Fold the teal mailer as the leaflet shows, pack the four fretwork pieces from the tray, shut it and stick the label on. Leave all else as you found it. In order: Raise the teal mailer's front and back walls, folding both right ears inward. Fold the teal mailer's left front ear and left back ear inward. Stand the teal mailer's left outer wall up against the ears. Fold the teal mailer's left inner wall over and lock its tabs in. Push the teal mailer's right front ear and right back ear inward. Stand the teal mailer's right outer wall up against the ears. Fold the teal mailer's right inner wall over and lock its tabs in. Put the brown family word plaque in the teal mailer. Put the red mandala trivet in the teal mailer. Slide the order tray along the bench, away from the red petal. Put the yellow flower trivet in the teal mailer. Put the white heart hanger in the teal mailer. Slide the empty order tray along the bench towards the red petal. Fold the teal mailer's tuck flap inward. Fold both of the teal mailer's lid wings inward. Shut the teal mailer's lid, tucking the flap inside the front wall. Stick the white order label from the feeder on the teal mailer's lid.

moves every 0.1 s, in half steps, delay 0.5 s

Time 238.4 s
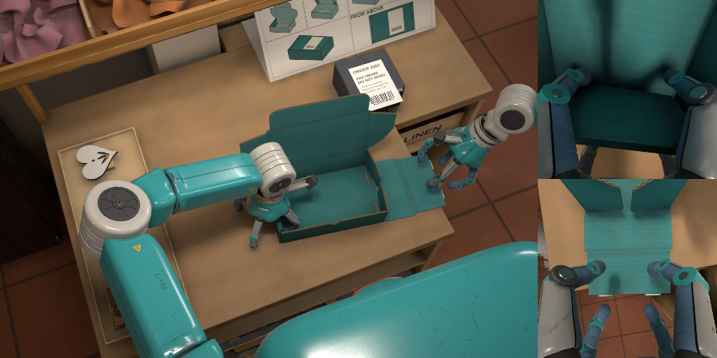C563 R574781397452587489547536581060t500460623i533500622m500533622r467500623e662709374 L490787375494600499591505459104t500559623i559500623m500442623r441500623e437704339

R486504497501500504500m500501500 Lt500507500
R484500497501500504500
R484498497499500504500 Lt500506500
R491490497
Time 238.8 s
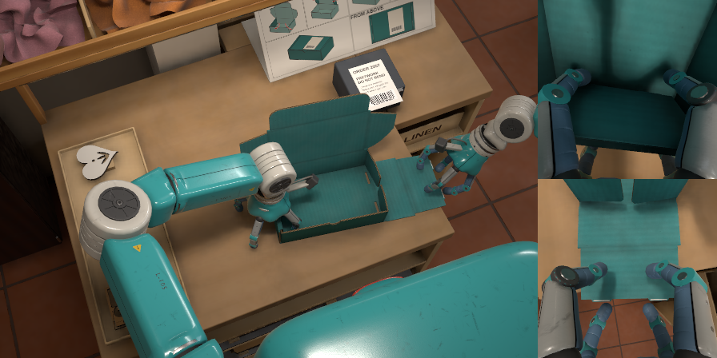C563 R574787397447584488545540580063t500461623i538500623m500538623r463500623e662714373 L490788375494600499591505459103t500559623i559500623m500442623r441500623e437704339

R496480499499500502500
R500476500
R498478499
R491484497499500502500
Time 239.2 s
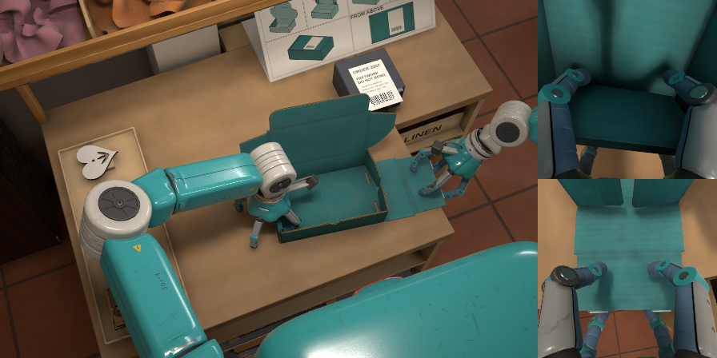C563 R571788396444582488544542580064t500461623i539500623m500539623r461500623e661716373 L490787375494600499591505459103t500558623i559500623m500442623r441500623e437704339

R484490497
R488494498499500502500
R494498498
hold
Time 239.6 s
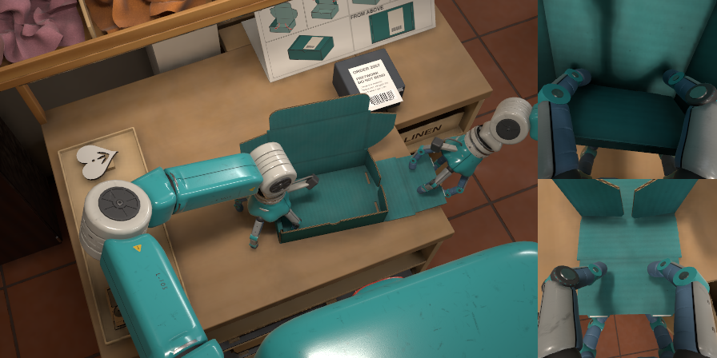C563 R570784396443582488543542580064t500461623i539500623m500539623r461500623e662714373 L490787375494600499591505459103t500558623i559500623m500442623r441500623e437704339

Rr502500500
R499496497499500502500
R492482497498500512500
R484466497496500524500
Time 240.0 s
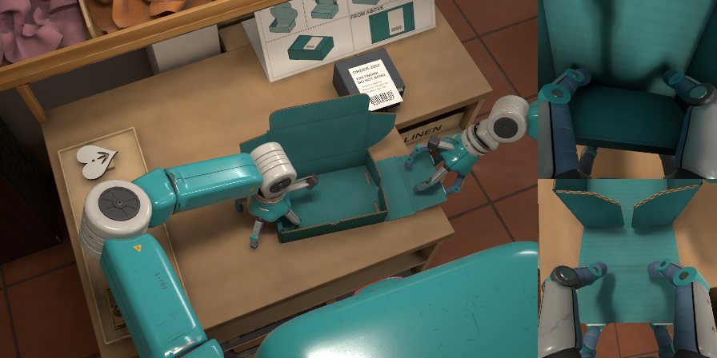C563 R568783396442581487543543580064t500461623i539500623m500539623r460500623e661714374 L490787375494600499591505459103t500558623i559500623m500442623r441500623e437704339

R478454497494500530500r502500500
R476450496493500533500
R470448494493502533500e508510490
R467450493493502532500e505512493
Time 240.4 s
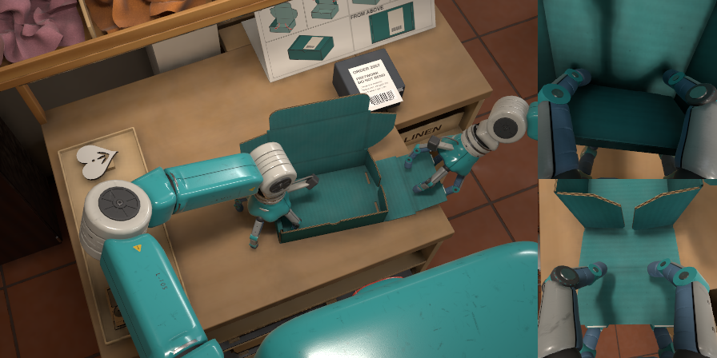C563 R567782395440579486541545579064t500461623i539500623m500539623r461500623e661715373 L490787375494600499591505459103t500558623i559500623m500442623r441500623e437704339

R465456492492500535500r503500499e501536490
R465464490492500542500e500564481
R465472490491500550500e495590473
R465478492489500557500e482620460
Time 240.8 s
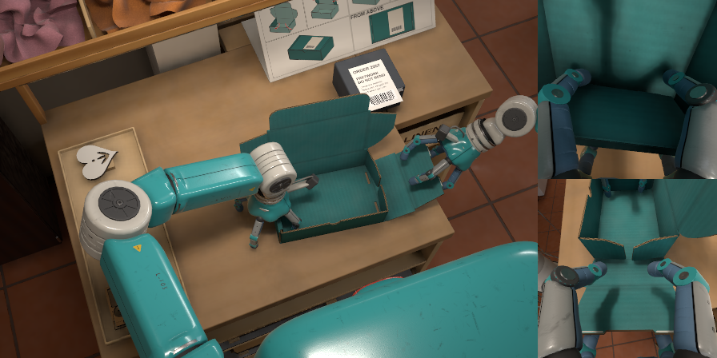C563 R562771394423561483529557577064t500461623i539500623m500539623r461500623e664717371 L490787375494600499591505459103t500558623i559500623m500442623r441500623e437704339

R468490493488500559500r502500500e463648441
R477500494489500556500r500500501e446652430
R487516495491500539500r499500501e448612442 Lt500506500
R492528497496500518500e465560467
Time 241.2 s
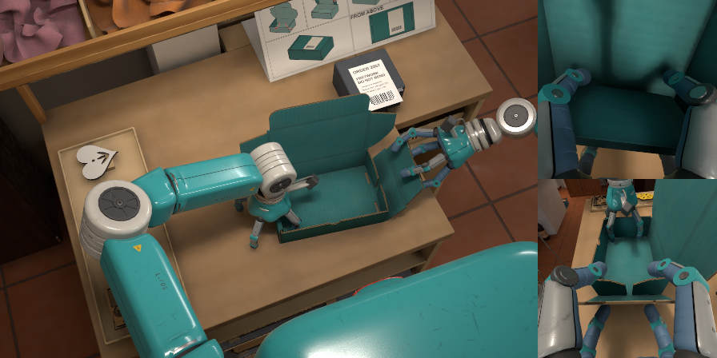C563 R554763393408534480509568573064t500461623i539500623m500539623r462500623e664729367 L490787375494600499591505459103t500558623i559500623m500442623r441500623e437704339

R492532497501500496500r499500500
R492530497504500482500
R494516498503500484500
hold
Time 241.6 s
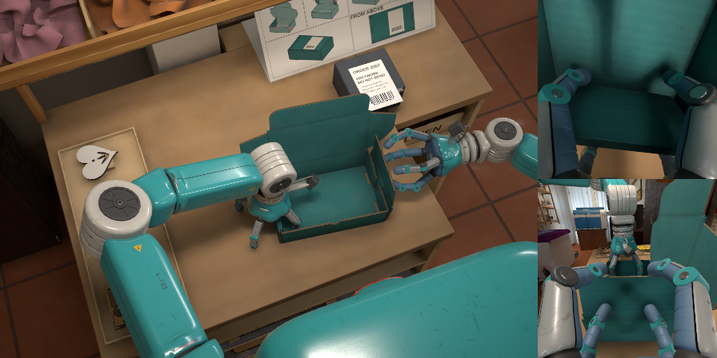C563 R549762392402496479482572567064t500461623i539500623m500538623r462500623e654758354 L490787375494600499591505459103t500558623i559500623m500442623r441500623e437704339

Rm500502500
Rr498500500
R498498499499500497500
R494502498502500488500m500503500
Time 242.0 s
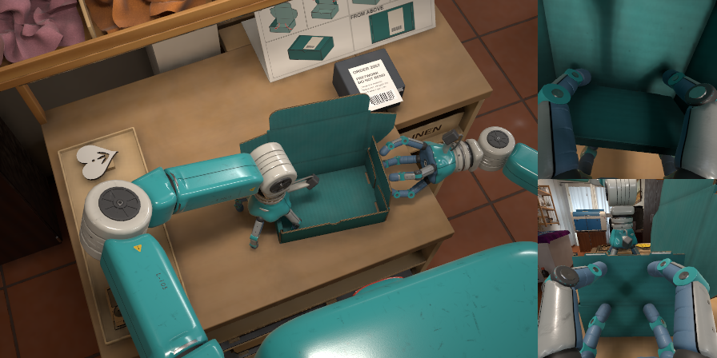C563 R548768392402502479487572568063t500461623i539500623m500537623r462500623e654758355 L490787374494600499591505459103t500558623i559500623m500442623r441500623e437704339

R492506497505500479500 Lt500507499
R491510497505500474500m500502501
R491510497505500472500r498500501
R491506497507498468500m500500501r497500501
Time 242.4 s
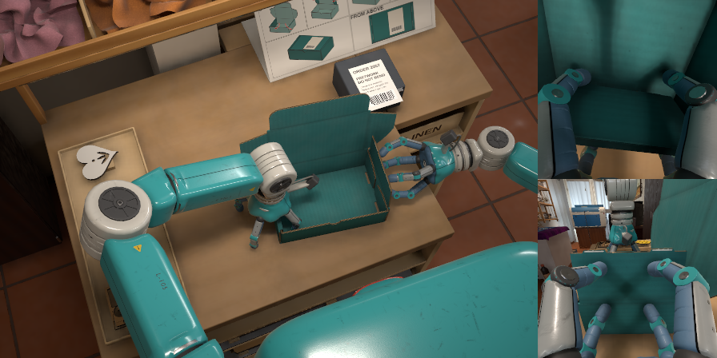C563 R548768392402504479488572568063t500461623i539500623m500538623r462500623e654757355 L490787374494600499591505459103t500558623i559500623m500442623r441500623e437704339

R490504499506498464500i499500500m500499500
R489504501507500462500
R489504501507500462500i498500500r501500500
R491502501507500462500
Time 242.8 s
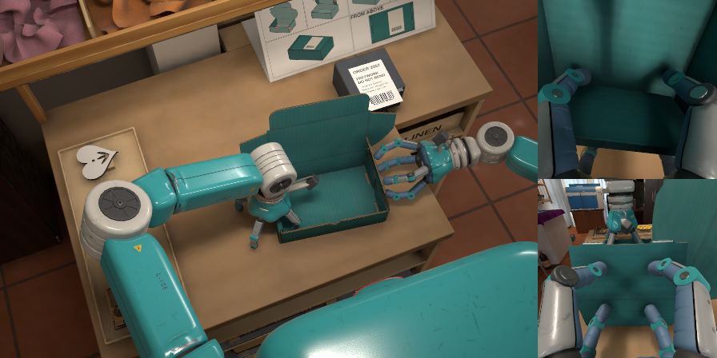C563 R546771391404522480501570571065t500461623i540500623m500540623r462500623e656750361 L490787374494600499591505459103t500558623i559500623m500442623r441500623e437704339

R491500501507500460500i498500500e473426552
R490500499507500460500i498500500
R490498499509500461500i498500500 Lt500506500
R490500499512502464500
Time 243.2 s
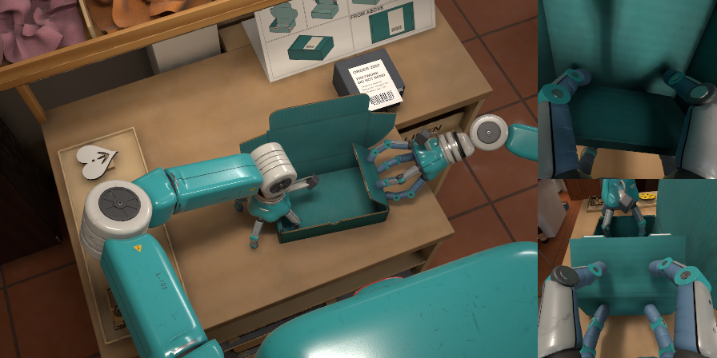C563 R544772391414547481518564575064t500461623i540500623m500539623r460500623e656735371 L490787374494600499591505459103t500558623i559500623m500442623r441500623e437704339

R490502499516502465500
R492504497518502466500i500500501
R492504497518502466500
R492504499519502469500i501500500
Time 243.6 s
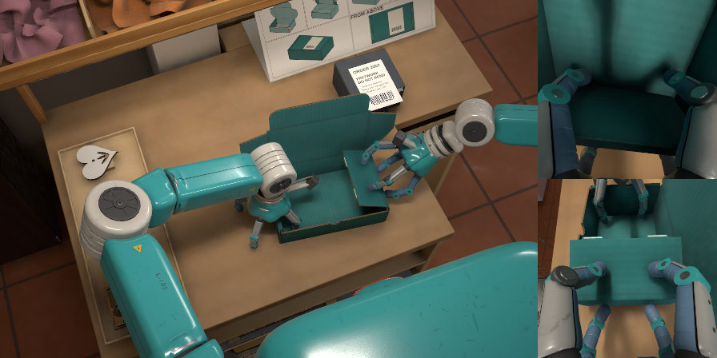C563 R543773391431571485535551579064t500461623i538500623m500539623r461500623e649722382 L490788375494600499591505459103t500559623i559500623m500442623r441500623e437704339

R492504499519502469500 Lt500506500
R493506502524506468500t500501500i501500500
R494510506528508467500
R493512508530508468500
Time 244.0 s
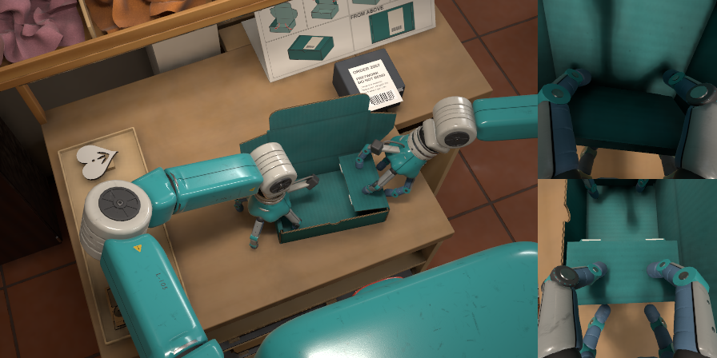C563 R541774391451587497547530583065t500461623i538500623m500539623r461500623e639716388 L490787374494600499591505459103t500558623i559500623m500442623r441500623e437704339

R494512511531508471500
R497512516535508478500t500502500
R500512519536508487500e458504505
R502508513523504495500e474500502
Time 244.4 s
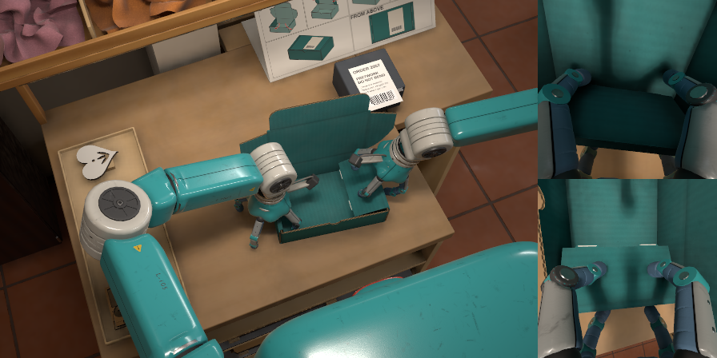C563 R540776392473595514554503584065t500460623i538500623m500539623r461500623e626714392 L490787374494600499591505459103t500558623i559500623m500442623r441500623e437704339

Re492502499
Rt500503500
R500498500501500498500
hold
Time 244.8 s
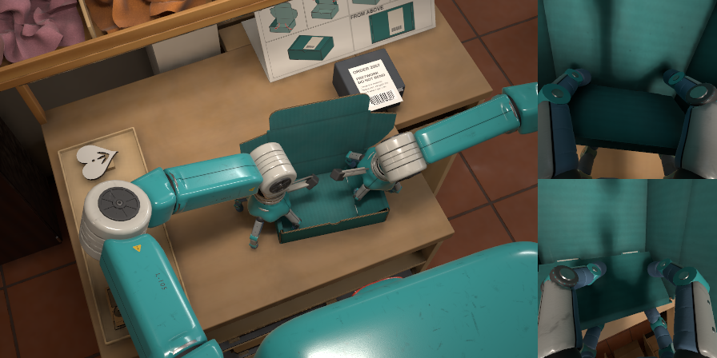C563 R540779396490591541558472577065t500460623i538500623m500539623r461500623e613714394 L490787374494600499591505459103t500559623i559500623m500442623r441500623e437704339

hold
R504500501t500506500i496500500m500496500r504500500 Lt500505500
R506502502501500503500i495500500m500495500r505500500
R506502502i495500500m500495500r505500500
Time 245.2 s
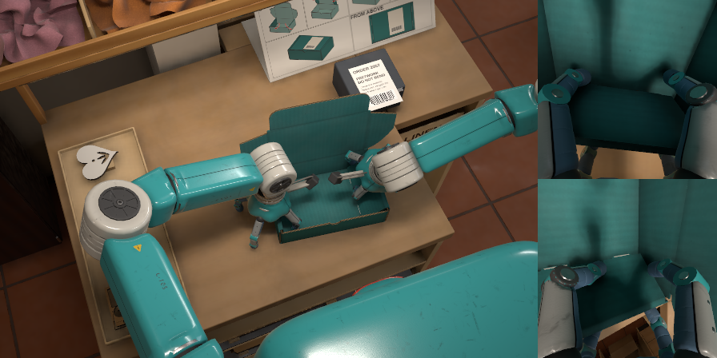C563 R540779396490590542558470576065t500461623i538500623m500539623r461500623e612714395 L490787374494600499591505459103t500558623i559500623m500442623r441500623e437704339

R506500502t500506500i495500500m500495500r505500500
R505500504499500502500t500506500i495500500m500495500r506500500
Rt500507499i495500500m500495500r506500500
R505498504501500503500t500508499i495500500m500495500r506500500
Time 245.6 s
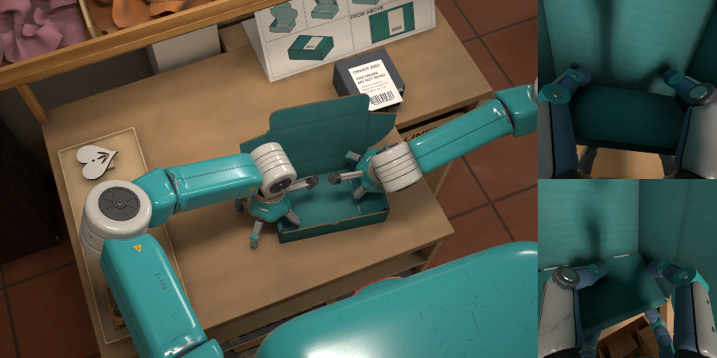C563 R540779397490590542558471576060t500463624i536500623m500537623r463500623e613714394 L490787374494600499591505459103t500559623i559500623m500442623r441500623e437704339

R505498504t500503499i495500500m500495500r506500500
R505500504i495500500m500495500r506500500
R505500504t500501499i495500500m500495500r506500500
R505500504501500503500i495500500m500495500r506500500
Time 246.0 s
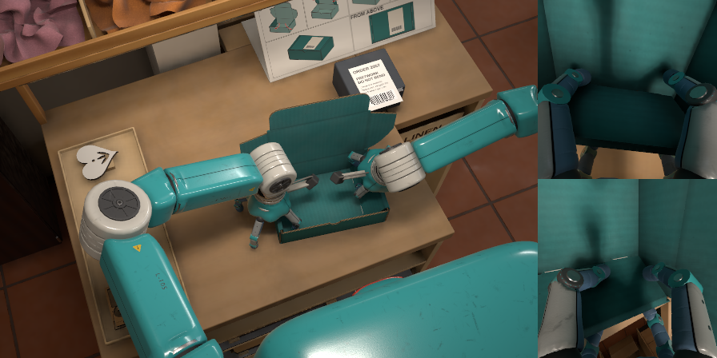C563 R540780397489590542558472576051t500466624i530500623m500531623r470500623e614715394 L490787374494600499591505459103t500558623i559500623m500442623r441500623e437704339

R506500502i499500500m500495500r506500500
R506500502t500501500m500495500r506500500
R505500504499500502500m500494500r506500500
R505500504m500494500r506500500
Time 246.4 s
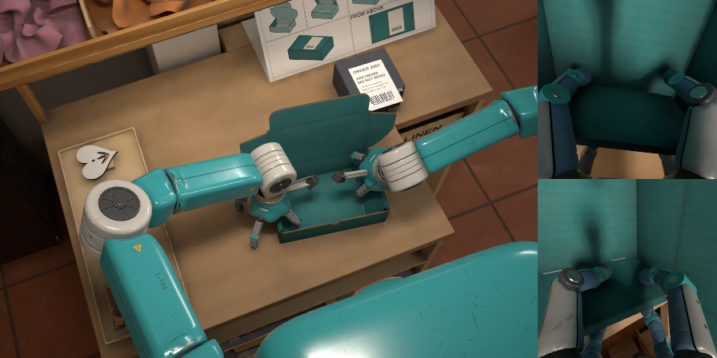C563 R541780398488590543559472576045t500467624i525500623m500525623r476500623e615715394 L490787374494600499591505459103t500558623i559500623m500442623r441500623e437704339

R507502505m500494499r501500499
Rm500494499
Rm500495500
Rm500495500
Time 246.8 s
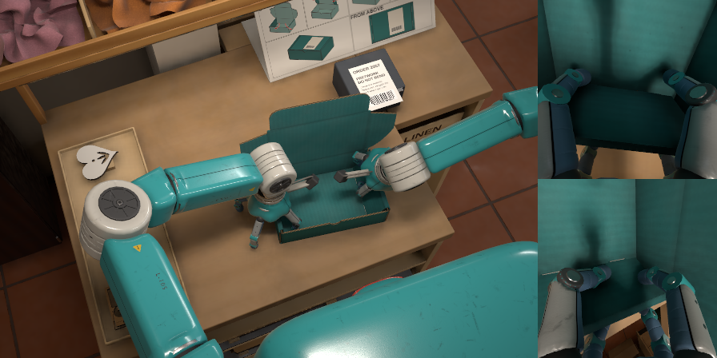C563 R541780398486589543559473576040t500466624i525500624m500520623r483500624e617715394 L490787374494600499591505459103t500559623i559500623m500442623r441500623e437704339

Rt500506498i492500497m500494497r507500497
Rt500516495i479500491m500483489r519500490
R503496503501502503500t500525489i466500480m500472477r529500479
R504494501t500527487i461500473m500467471r532500474
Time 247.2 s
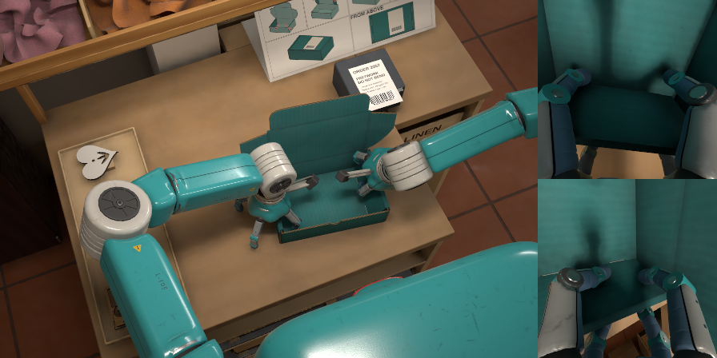C563 R542780398486589543559473576034t500466624i526500624m500514623r484500623e618715394 L490787374494600499591505459103t500559623i559500623m500442623r441500623e437704339

R504490499499500502500i461500473r532500474
R503488499499500502500
Ri462500474
Rt500518490i465500476m500470473 Lt500504500
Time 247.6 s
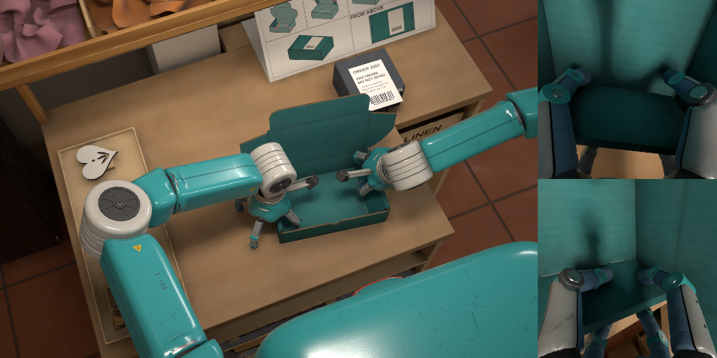C563 R542780398485589543559473576026t500471622i525500623m500511622r487500622e618715394 L490787374494600499591505459103t500559623i559500623m500442623r441500623e437704339

Rt500512494i470500479m500473476r526500478
Lt500503501
hold
Rt500512493r526500477
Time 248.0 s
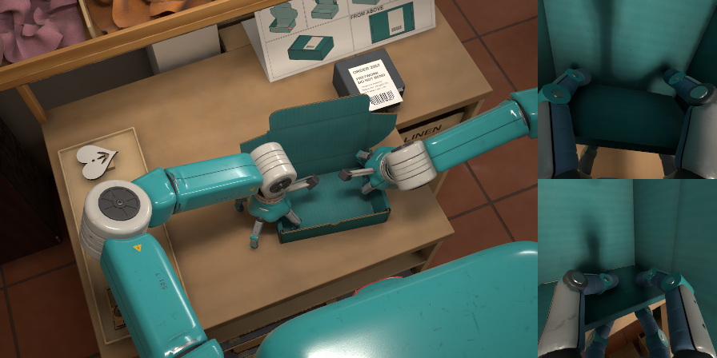C563 R543780398485589543559474576010t500483618i518500621m500507620r493500619e619715394 L490787374494600499591505459104t500559623i559500623m500442623r441500623e437704339

R494492498
hold
Lt500503500
hold
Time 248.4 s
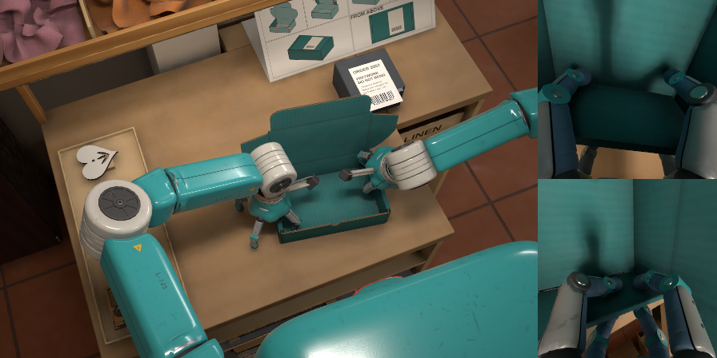C563 R543780398485589543559473576010t500483618i518500621m500507620r493500620e619715394 L490787374495600499591504459104t500559623i559500623m500442623r441500623e437704339

hold
R494494498 L500508494
R494496498 L498498493t500503500
R496498499 L498490493
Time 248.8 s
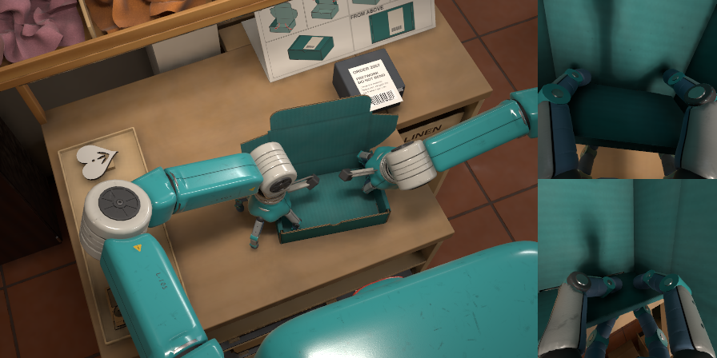C563 R543780398485589543559473576010t500483618i518500621m500507620r493500620e619715394 L490787374495600499591504459103t500559624i559500623m500442623r441500623e437704339

R499498497 L499478496
L499452497
L499430497t500498499
Rt500507497i476500486m500479483r520500485 L499422497
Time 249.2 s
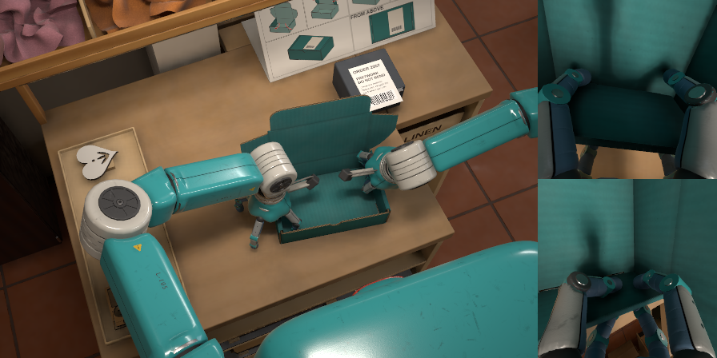C563 R543780398485589543559473576010t500483618i518500621m500507620r493500620e619715394 L490787374494600498591505459104t500560624i559500623m500442623r441500623e437704339

Rt500505498i478500488m500481486r518500487 L502424494501502498500t500498500
L512440479508514484500
R498498499 L519456462516526467500
R496498501500496500500 L523462453520532460500
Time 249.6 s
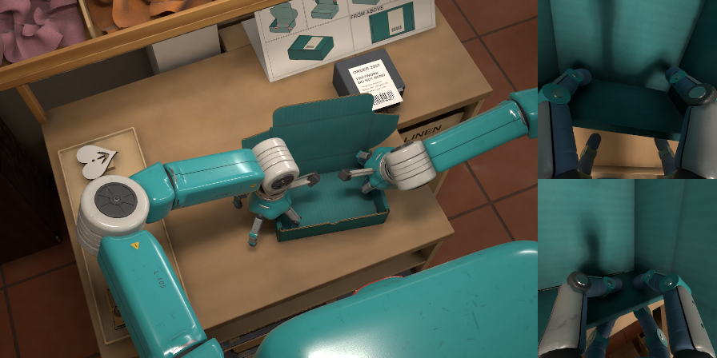C563 R542780398484589543559474576010t500483618i518500621m500507620r493500619e619715394 L489776374491600499591508459105t500560623i559500623m500442623r441500623e436698339

R495496502500492500500 L525464453521532458500
R495496507499490502500t500507496i477500486m500480484r519500486 L528464455518532460500
R495498507499488502500t500510494i474500483m500477480r522500482 L530468455520532460500e446512441
R494498506500488500500t500512493i471500480m500474477r525500479e502492501 L546484459526528462500
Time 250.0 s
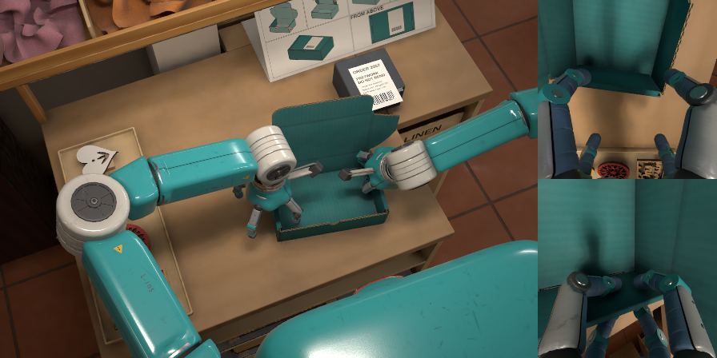C563 R542780398484589543560474576011t500482619i518500621m500507620r493500620e619715394 L492765370504600505587499450104t500559623i559500623m500442623r441500623e428692333

R494498504500490500500t500509495i474500483m500477481r522500482e497490501 L562500460531522464500
R495500502t500511493i471500480m500474477r525500479 L571506461534520463500
R500504500t500510495i472500482m500475479r524500481 L573508462534520463500
R501502498t500508496i475500485m500478482r521500484 L573506462535520466500
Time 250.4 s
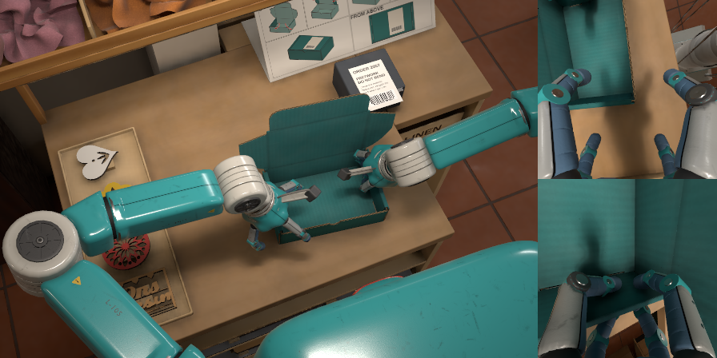C563 R541780400481589541554474580011t500482619i518500621m500507620r493500619e620715394 L498758360536592516569485429104t500559623i559500623m500442623r441500623e415694320

R501504498t500506497i477500486m500480484r519500486 L567506464533518467500
R501506498t500509495i474500483m500477481r522500483 L543502479521510477500
Rt500512493i471500480m500474477r525500479
Rt500513493i469500479m500473476r526500478
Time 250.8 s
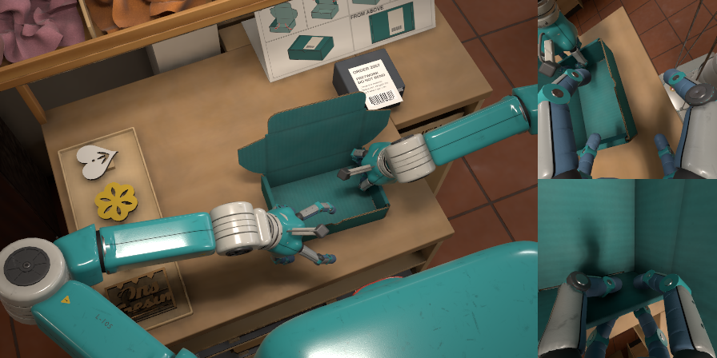C563 R540780401479589540550474583011t500483618i518500621m500507620r493500619e620713394 L514758352563572528552487416104t500559623i559500623m500442623r441500623e412706316

L500498500
Lt500491500i491500500m500495500r509500500
Lt500474500i484500501m500490498r516500501
Lt500477501i492500503m500490498r509500503
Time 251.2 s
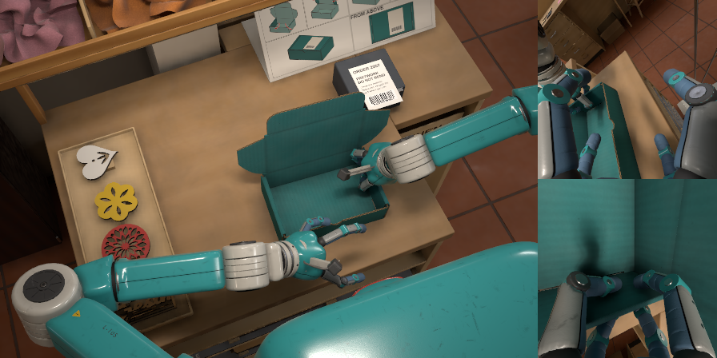C563 R540780401479589541550474582011t500483618i518500621m500507620r493500619e620714394 L523758347576556533544493410104t500559623i559500623m500442623r441500623e412721314

Lt500481501i494500503m500491498r506500503
Lt500483500i494500503m500493499r507500503
Lt500486499i491500502m500494499r510500502
Li489500501m500494499r511500501
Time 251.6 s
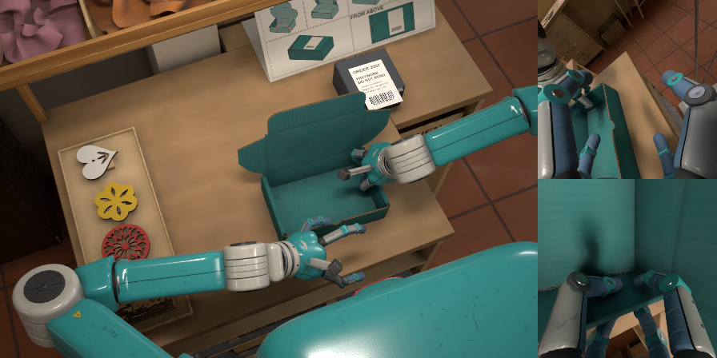C563 R540780401479589541550474582010t500483618i518500621m500507620r493500619e620714394 L523758347576556533544493410097t500548624i552500623m500437623r448500623e412721314

Lt500496499i488500500m500494498r512500500
Li488500500m500494498r512500499
Li489500500m500494498r512500499
Li489500499m500495498r511500499
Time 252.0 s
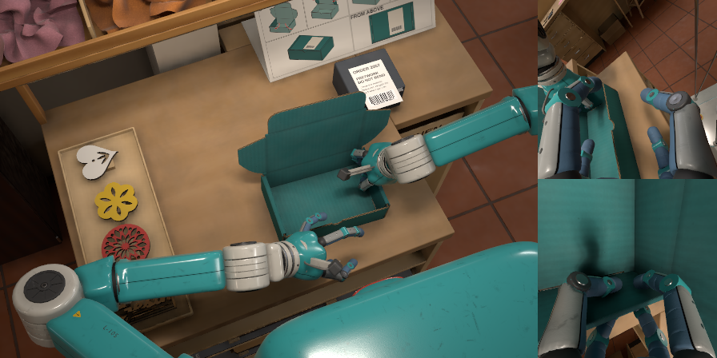C563 R540780401479589541550474582010t500483618i518500621m500507620r493500619e620714394 L523758347576556533544493410083t500524624i544500627m500427621r457500627e412721314

Li488500499r511500499
Li488500498r511500498
Li488500497r511500497
Li490500497r509500497
